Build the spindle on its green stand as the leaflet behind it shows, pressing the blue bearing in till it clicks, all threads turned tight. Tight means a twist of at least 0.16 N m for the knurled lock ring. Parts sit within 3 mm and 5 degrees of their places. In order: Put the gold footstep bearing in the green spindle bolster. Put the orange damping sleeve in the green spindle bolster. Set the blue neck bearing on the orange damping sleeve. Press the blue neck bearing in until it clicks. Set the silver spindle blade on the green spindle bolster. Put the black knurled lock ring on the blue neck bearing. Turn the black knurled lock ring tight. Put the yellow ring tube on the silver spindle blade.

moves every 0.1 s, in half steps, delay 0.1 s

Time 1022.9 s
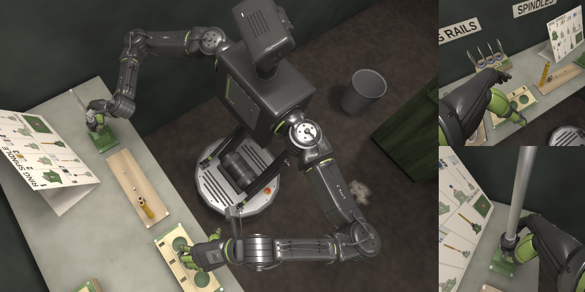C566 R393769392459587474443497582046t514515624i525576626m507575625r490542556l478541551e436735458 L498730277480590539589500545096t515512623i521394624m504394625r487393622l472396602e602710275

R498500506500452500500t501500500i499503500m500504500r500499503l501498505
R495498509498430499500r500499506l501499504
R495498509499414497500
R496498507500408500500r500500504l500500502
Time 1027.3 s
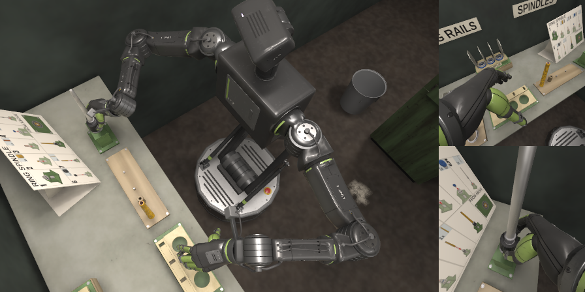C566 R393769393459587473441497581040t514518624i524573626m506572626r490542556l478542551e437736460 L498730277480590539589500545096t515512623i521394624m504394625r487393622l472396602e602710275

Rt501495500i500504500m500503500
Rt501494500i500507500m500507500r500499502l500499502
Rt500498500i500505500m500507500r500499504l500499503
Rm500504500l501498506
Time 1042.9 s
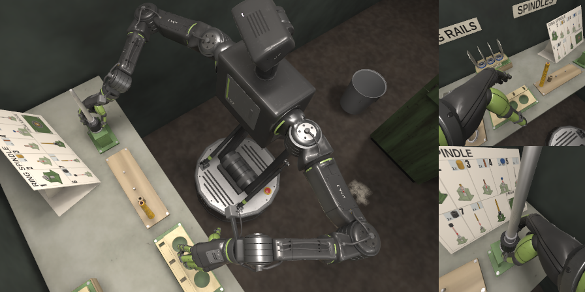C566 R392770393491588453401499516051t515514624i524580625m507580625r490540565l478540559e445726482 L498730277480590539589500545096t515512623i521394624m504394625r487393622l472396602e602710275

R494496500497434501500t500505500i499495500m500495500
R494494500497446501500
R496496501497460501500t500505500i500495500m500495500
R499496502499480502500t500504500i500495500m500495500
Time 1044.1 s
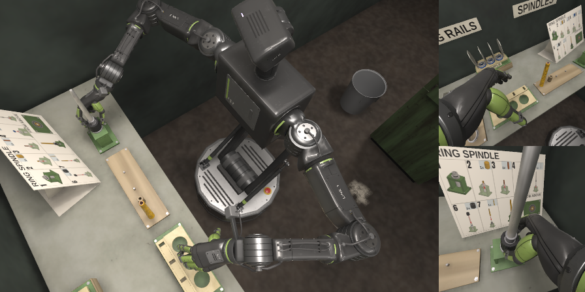C566 R392769393499587452400498498039t513520624i524574625m506574625r490540562l479540556e448721487 L498730277480590539589500545096t515512623i521394624m504394625r487393622l472396602e602710275

R506498500499574502500r500500497l500500498
R506498500499562502500t507517497l500500498
R504498501500546500500t509517497r500501497l500501498
R501498498500524500500t511517497i497489498l500501498
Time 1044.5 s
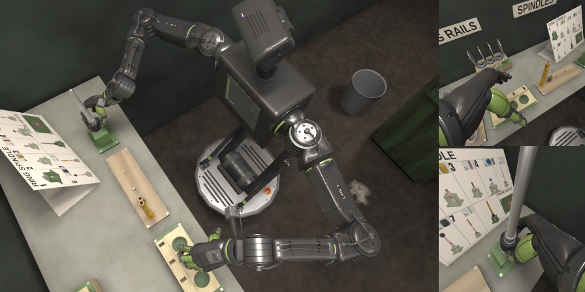C566 R392769393478587456409498541038t509521623i525574626m506573625r490540560l479540554e443728478 L498730277480590539589500545096t515512623i521394624m504394625r487393622l472396602e602710275

hold
Rt514517497i497488497r499501498l500501499
R499500497500502500500
Rt515518497l500501499
hold
Rt511513498i498492498m500494498r500501500
R499498497t503504500i499498500m500498500
Rt500499500i500501500m500501500r500499500l500500501
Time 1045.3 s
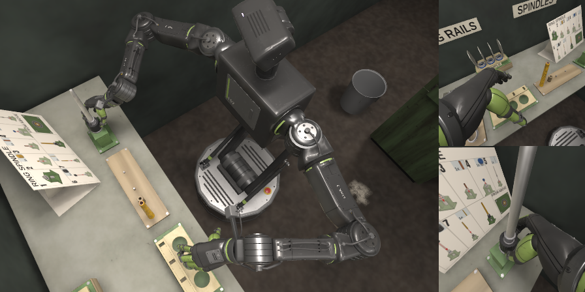C566 R393769393474588459413498550038t509520623i524573625m506572625r490542556l478542551e441730474 L498730277480590539589500545096t515512623i521394624m504394625r487393622l472396602e602710275

Rt500497500i500503500m500503500r500499500
R501498498t501495500i500506500m500506500l500499501
Rt504491501i500509500m500511500r500498503l500500502
R505492506t505493501m500508500r500499506l501499503
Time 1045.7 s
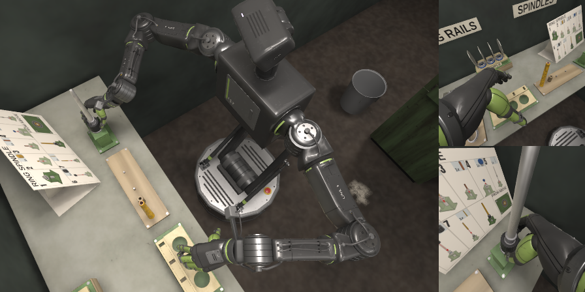C566 R392769393474587459414498551048t509515624i524579626m506577626r490541557l478542552e441730474 L498730277480590539589500545096t515512623i521394624m504394625r487393622l472396602e602710275

R516472522t504497501i500503500r500500505l501498506
R526450537t503500500m501500500r500500503
R534436544500496500500m500499500r500500502l500499502
R541436538503492499500t501502500r500500504l501499502
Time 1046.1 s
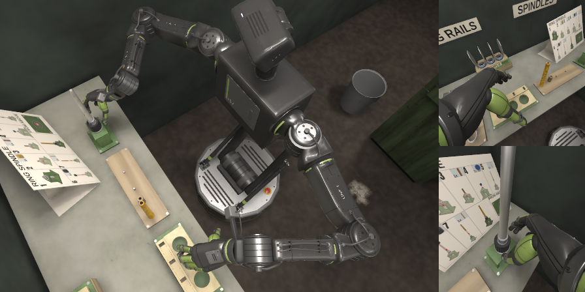C566 R396762398474587459414498550058t514510625i524583626m506583625r490540562l478540558e443727478 L498730277480590539589500545096t515512623i521394624m504394625r487393622l472396602e602710275

R544448512504482499500t501507500i499497500m500497500r500500502
R547466485505470497500t501503500i500496500m500497500r500500502
R546476468505464497500t501505500i500497500m500496500
R545482462505462497500t500501500i500497500m500497500
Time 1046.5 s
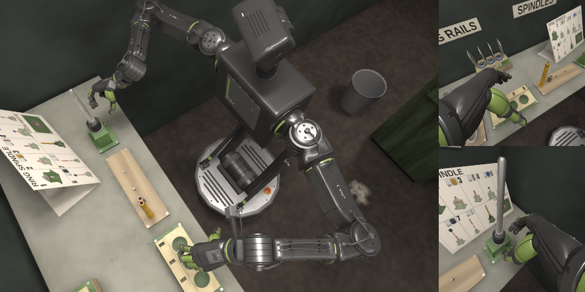C566 R406752398482589458406497535051t515515624i524580626m506580625r490540565l479539559e446721485 L498730277480590539589500545096t515512623i521394624m504394625r487393622l472396602e602710275

R546484460508462496500t500506499i500497499m500497499
R547484458507464498500t500499500i500499500m500499500
R549482450507464498500t500505500i500497500m500497500
R550482442509464499500t500501500i500496500m500497500
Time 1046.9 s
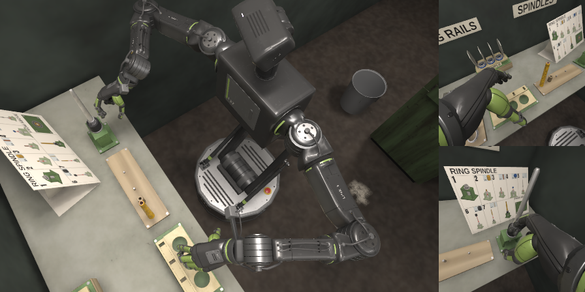C566 R417749389495591460400498508045t515518624i524578625m506577625r490540566l479539559e444721482 L498730277480590539589500545096t515512623i521394624m504394625r487393622l472396602e602710275

R549478430511464499500t500506499i500497499e463510425
R549476417513468500500t500499500i500499500m501500500e456508400
R548474406516474503500t500505500i500498500m500497500e455504377
R544474401518480503500t500498500i500501500m500500501
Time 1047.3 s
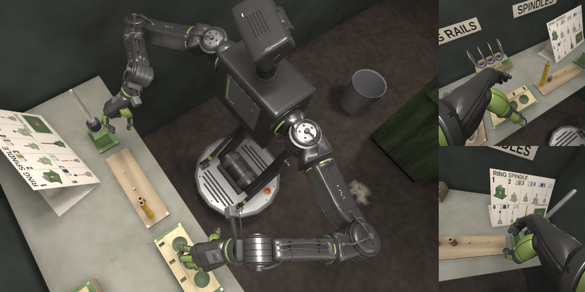C566 R426745375505594467401499485038t515522624i524574625m506575625r490540566l479539559e436724466 L498730277480590539589500545096t515512623i521394624m504394625r487393622l472396602e602710275

R541474397517484505500t500505500i500498500m500497500
R540476399517486505500t500499500i500501500m500499500e487472362
R539474397517488507500t500505499i500497500m500497499e496448373
R538474399517488507500t500499500m500498500e510438380 Le496502499
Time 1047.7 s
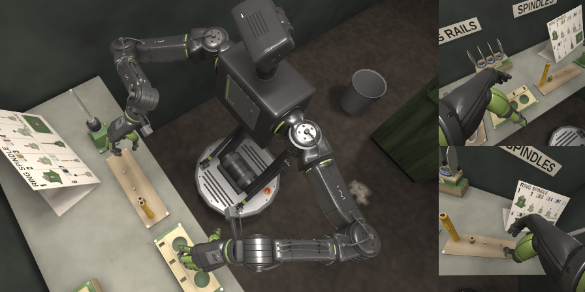C566 R436740350505598483405500470034t515524624i524573625m507572625r490540566l479539559e430721435 L498731277480590539589500545096t515512623i521394624m504394625r487393622l472396602e602710275

R538474399515488505500t500504500i500498500m500497500e523430388 Le498498499
R536478400515488505500t500497501i500501500m500501500e534434391
R534488404515488507500t500504499i500498500m500497499e542452398
R533498408509490505500t500498500i500498500m500499500e548456408
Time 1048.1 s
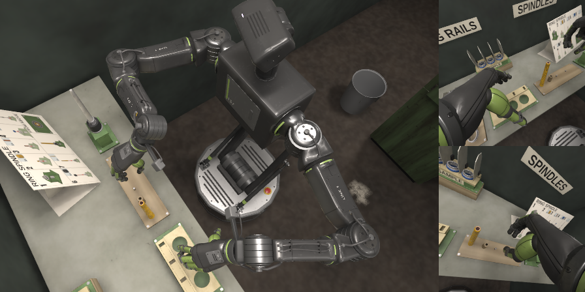C566 R443735327502600496408501462032t515525624i524572625m507571625r490540566l479539559e434706410 L498730277480590539589500545096t515512623i521394624m504394625r487393622l472396602e602711275

R529516421504496501500e545476424
R522530438500498500500m500501501
R514538462m500501500
R507532485497500501500
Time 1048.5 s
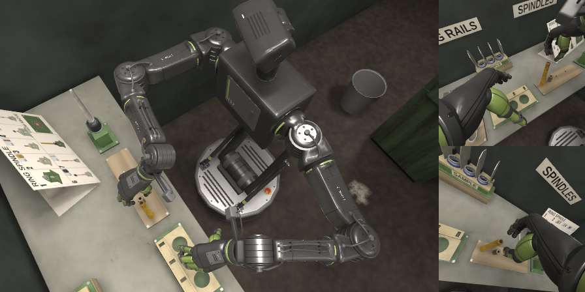C566 R449740310501600501409501458031t515524624i524570625m507570625r490540566l479539559e443701393 L499730277480590539589500545096t515512623i521394624m504394625r487393622l472396602e602711275

R503518499
hold
hold
hold
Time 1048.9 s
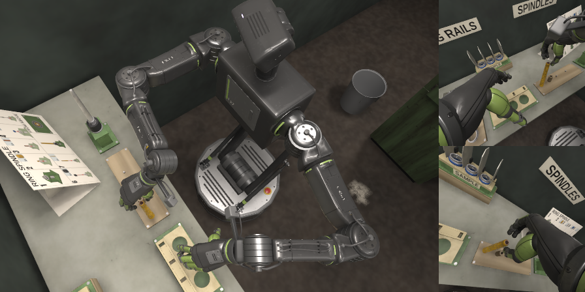C566 R449743309500600500409500458031t515524624i524570625m507570625r490540566l479539559e444704391 L498730277480590539589500545096t515512623i521394624m504394625r487393622l472396602e602711275

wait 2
R499500504
R499512502
R499524502
R501528503
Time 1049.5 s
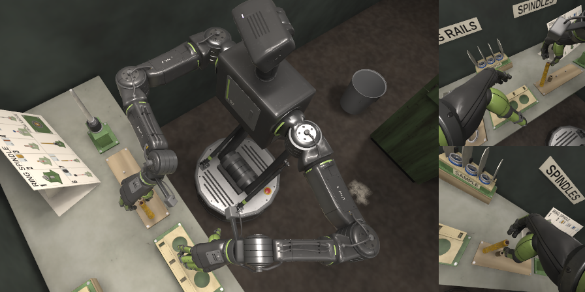C566 R449744309500600500409500459031t515524624i524570625m507570625r490540566l479539559e444704391 L498730277480590539589500545096t515512623i521394624m504394625r487393622l472396602e602711275

R501524504
R501522504
R501520503
R501512503
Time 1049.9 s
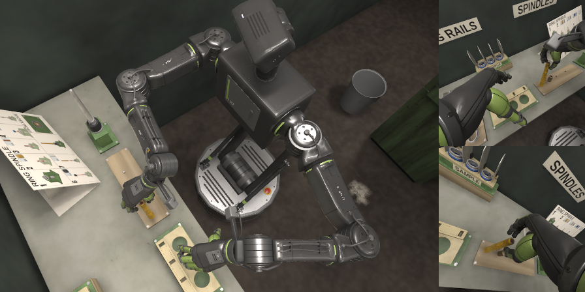C566 R449751309500600500409500459031t515524624i524570625m507570625r490540566l479539559e444708391 L498730277480590539589500545096t515512623i521394624m504394625r487393622l472396602e602711275

hold
hold
Rt500504500i500496500m500495500
hold
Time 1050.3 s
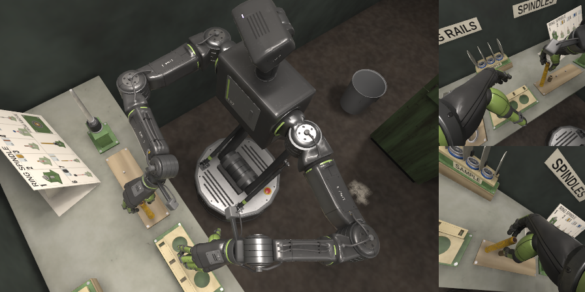C566 R449752309500600500409500459031t515524624i524569625m507570625r490540566l479539559e444709391 L498730277480590539589500545096t515512623i521394624m504394625r487393622l472396602e602711275

Rt500504500i500496500m500495500
Rt500503500i500496500m500495500
Rt499503500i500496500m500495500
Rt499503500i500496500m500495500
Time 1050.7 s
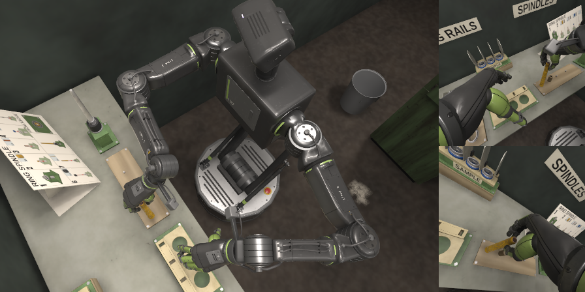C566 R449752309500600500409500459021t516528624i524564625m507564625r490540566l479539559e444709391 L498730277480590539589500545096t515512623i521394624m504394625r487393622l472396602e602711275

Rt500503500i500496500m500495500
Rt500499500i500496500m499500500
Ri500496500
Ri500496500m500501499
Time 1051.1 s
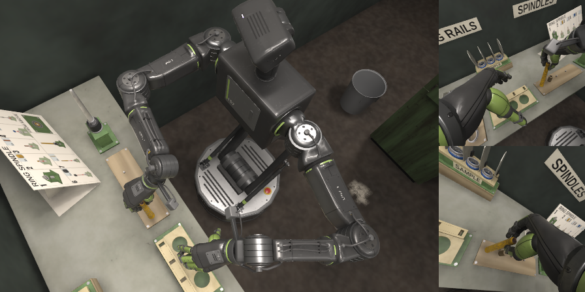C566 R449752309500600500409500459015t515529624i524559625m506560626r490540566l479539559e444709391 L498730277480590539589500545096t515512623i521394624m504394625r487393622l472396602e602711275

Ri500495500
Rt500502500i499500500m500499500
Rt501507499i499499499m500497500r500500499l500500499
Rt501506499m500498500r500500497l500500498
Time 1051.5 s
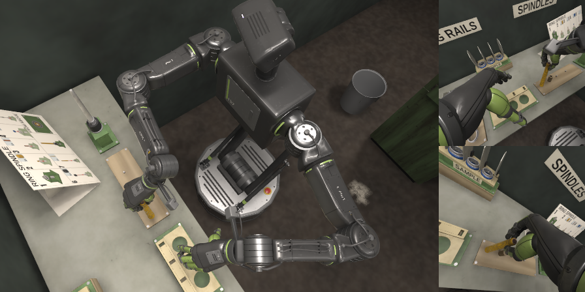C566 R449752309500600500409500459015t515529624i524557626m506560625r490540566l479539559e444709391 L498730277480590539589500545096t515512623i521394624m504394625r487393622l472396602e602711275

R499492502m500498499l500500497
R499464502t500505499i500497499r500500497
R501432504t500506499i500496499m500497499r500500497l501501497
R498408508r500500497e504450501
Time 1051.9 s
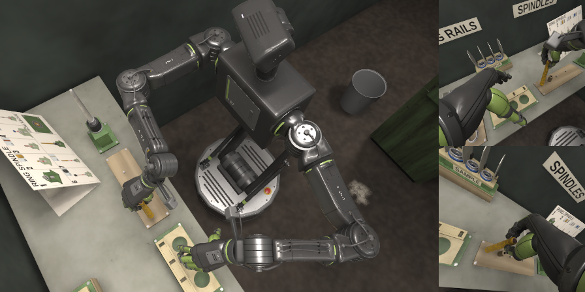C566 R448747309500600500409500458013t515530624i524557625m506560625r490540562l479539556e444708391 L498730277480590539589500545096t515512623i521394624m504394625r487393622l472396602e602711275

R494396513t500507499i499496499m500496499l500501498e505440506
R485392527501498498500t501507498i499496499r500501498l500501498e499442516
R477398539501496498500e493444529
R467406552500494500500e484440550
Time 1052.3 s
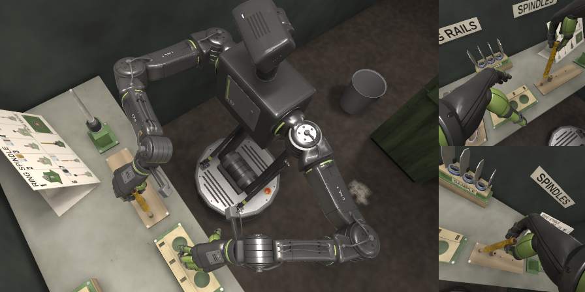C566 R447728311501600500409501458013t515530625i524557625m506559625r490540559l479540554e444696393 L499730277480590539589500545096t515512623i521394624m504394625r487393622l472396602e602711275

R459416563500494500500r500501499e481446561
R455422570500492500500e480462565
R456426572500492500500e481476561
R454426574500492500500e484476564
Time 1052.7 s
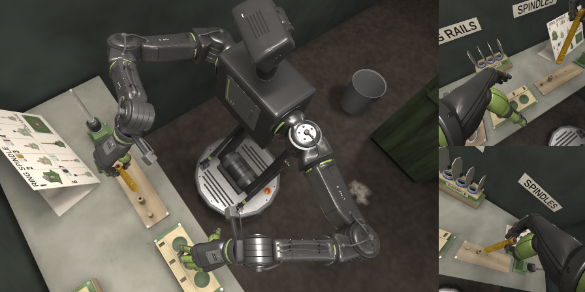C566 R439709324501600499412501453013t515530624i524557626m506559625r490541558l479541553e440685406 L498730277480590539589500545096t515512623i521394624m504394625r487393622l472396602e602711275

R454426572500492500500
R454426572500492500500
R454426574500494500500
R454426574500494500500
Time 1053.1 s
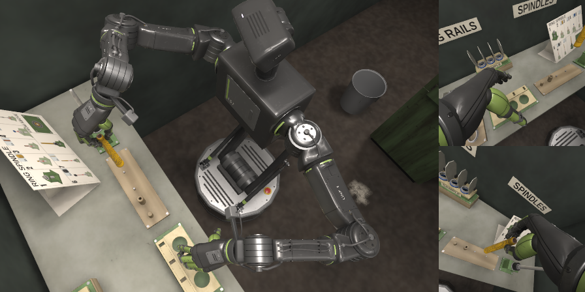C566 R430694340501600499415501448013t515530624i524557626m506559625r490541558l479541553e437680420 L498730277480590539589500545096t515512623i521394624m504394625r487393622l472396602e602711275

R454428574500492500500
R454428574500492500500
R454428574500494500500
R454430574500494500500
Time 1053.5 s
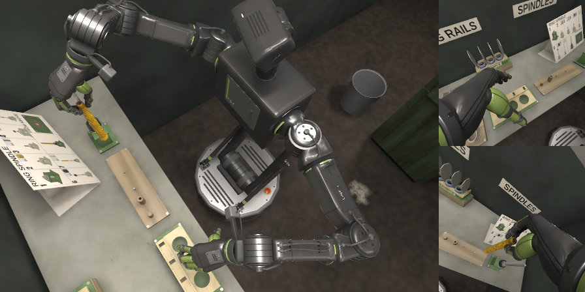C566 R418676357502600499418501442012t515530624i524557626m506559625r490541558l479541553e437676430 L498730277480590539589500545096t515512623i521394624m504394625r487393622l472396602e602711275

R451434577500494500500r499501499l500501499e513474533
R443450581501494503500
R436466585m500496498
R433482586500498500500t500508498i499495498
